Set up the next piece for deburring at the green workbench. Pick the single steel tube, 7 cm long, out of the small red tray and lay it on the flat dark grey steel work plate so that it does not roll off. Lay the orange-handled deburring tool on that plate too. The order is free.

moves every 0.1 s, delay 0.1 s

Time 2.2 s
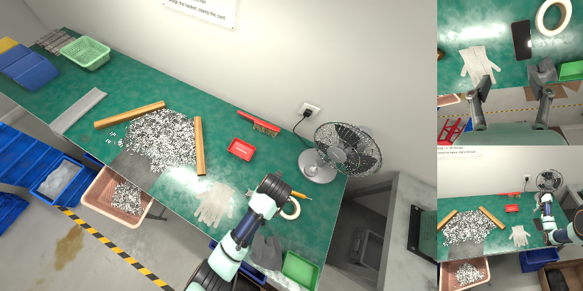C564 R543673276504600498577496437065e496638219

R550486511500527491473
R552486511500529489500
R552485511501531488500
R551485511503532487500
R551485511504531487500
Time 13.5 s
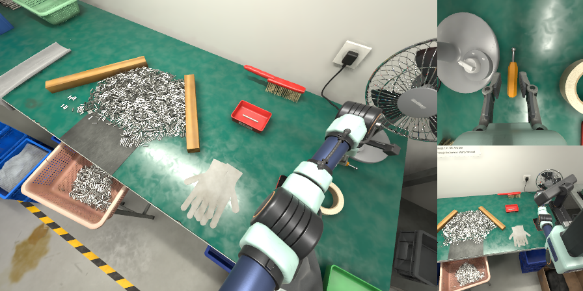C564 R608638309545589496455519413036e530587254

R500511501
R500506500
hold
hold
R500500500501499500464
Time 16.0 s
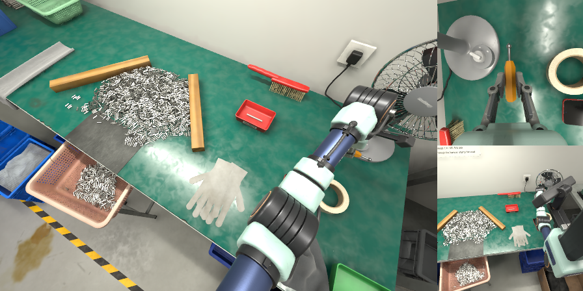C564 R605624309545589497456519412021e529588254

B472532500
B468537499
B465541499
B461545500
B458548500
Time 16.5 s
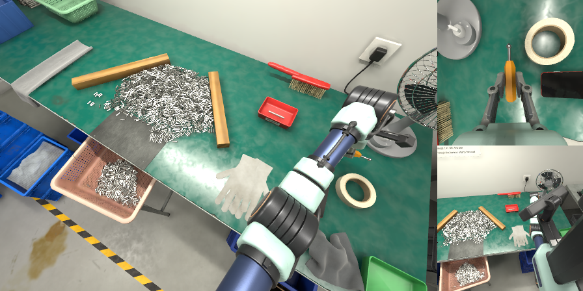C564 R605624309545589497456519412021e529588254

B456551500
B455552500
B455553500
B454554499
B454554499
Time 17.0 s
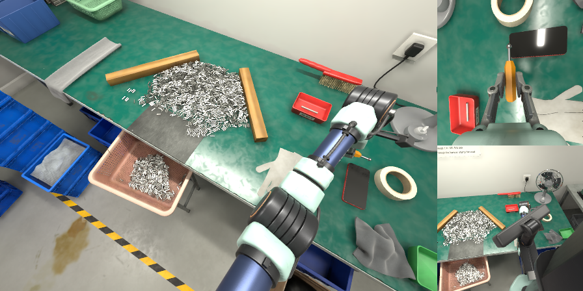C564 R605624309545589497456519412021e529588254

B455552500
B456550500
B458548499
B461545499
B464542500
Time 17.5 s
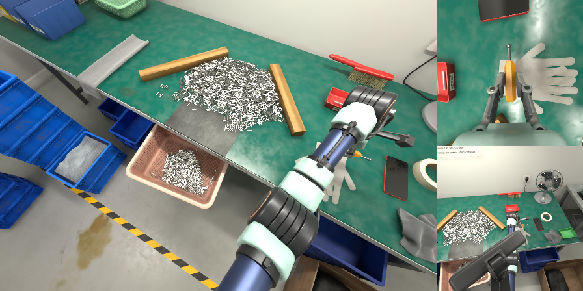C564 R605624309545589497456519412021e529588254

B467539500
B471534500
B476528500
B481522500
B486516500
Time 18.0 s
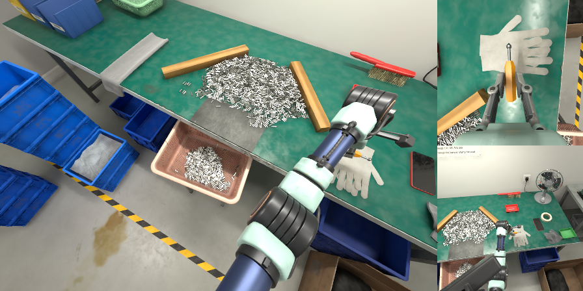C564 R605624309546589497456519412021e529588254

B491511500
B496505500
hold
hold
hold
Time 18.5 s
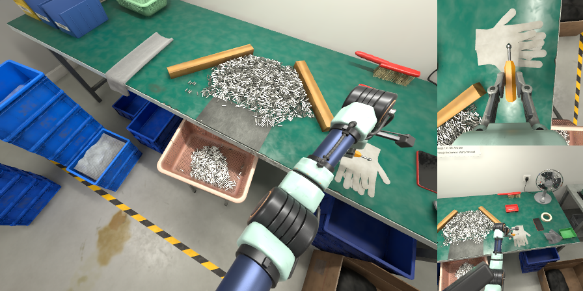C564 R605624309546589497456519412021e529588254

hold
R493500503
R485499506500499500500
R471499512500497500500
R461500516500496500500
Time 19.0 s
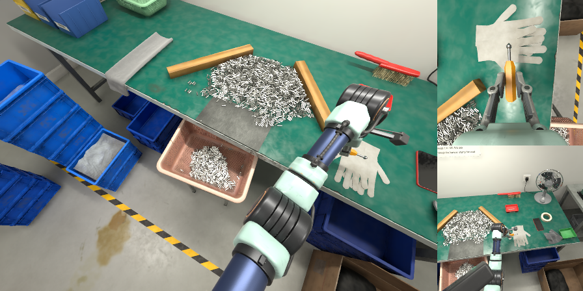C564 R598623311546589498458520412021e526592255

R454500520499496501500
R452499520499496501500
R452498521500495501500
R452499520500494501500
R452499520499494500500
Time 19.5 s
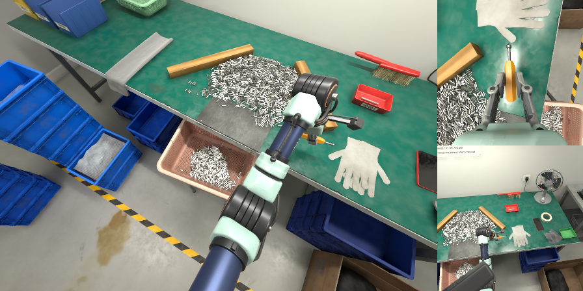C564 R573623322545589502466520408021e512601259

R452500520499494500500
R452499521500494500500
R453499520500494501500
R452499521500494501500
R452498520500495500500
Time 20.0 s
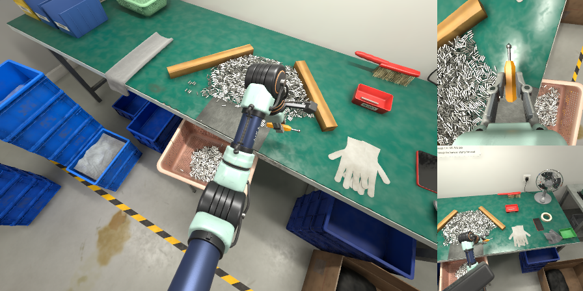C564 R546622333545589507477519405021e499603263

R454498519500496500500
R457499518500496500500
R469499514500497500500
R480499509
R491500504
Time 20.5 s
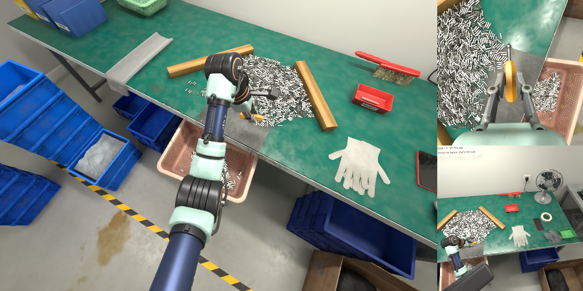C564 R527621341545589509483519403021e489602267

hold
hold
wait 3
R501500500
hold
hold
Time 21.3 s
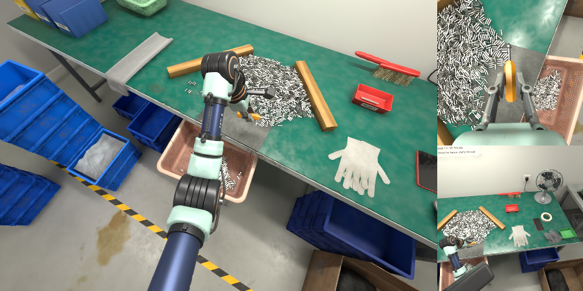C564 R526622341545589510483519403021e488602267

hold
B499501500
B495504500
B493506500
B495505500
hold
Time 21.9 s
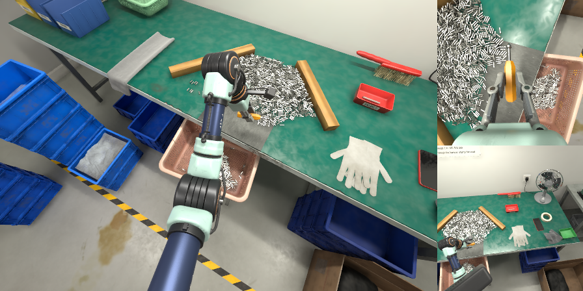C564 R526622341545589510483519403021e488602267

hold
hold
hold
hold
hold
R500506500
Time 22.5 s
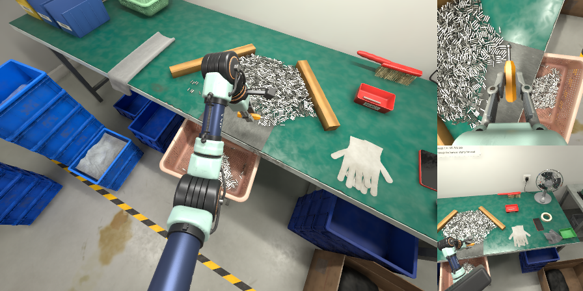C564 R526621341545589510483519403021e488602267

R500513500
R500524500
R500532500
R500532500
R499528500
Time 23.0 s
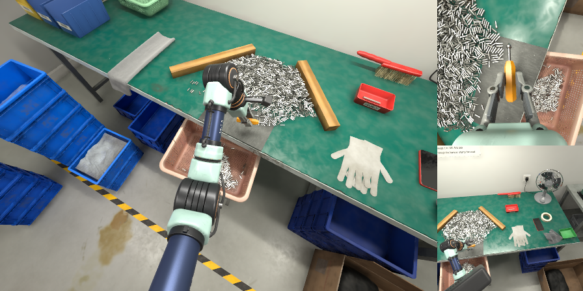C564 R527633341545589509483519403021e488606264

R500519500
R500513500
R500506500
R500503500
hold
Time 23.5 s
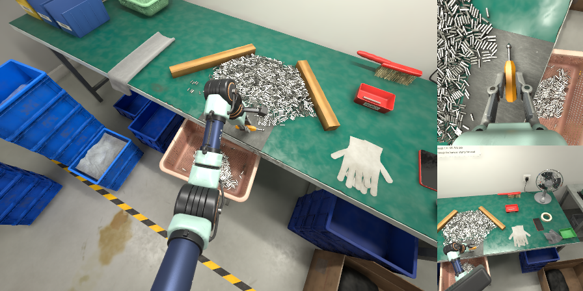C564 R526641341545589510483519403021e487608263

R500500500
hold
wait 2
R500500500500500500515
hold
hold
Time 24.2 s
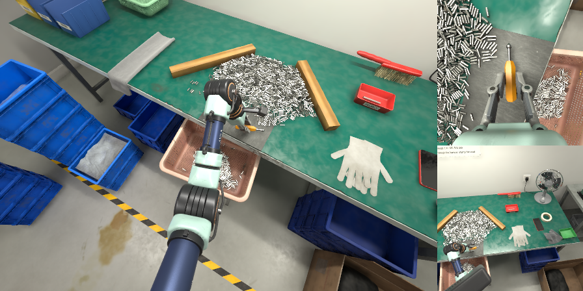C564 R526641341545589510483519403028e487608262

hold
hold
hold
R500493500
R500484500500499500500
R503474502498493501500
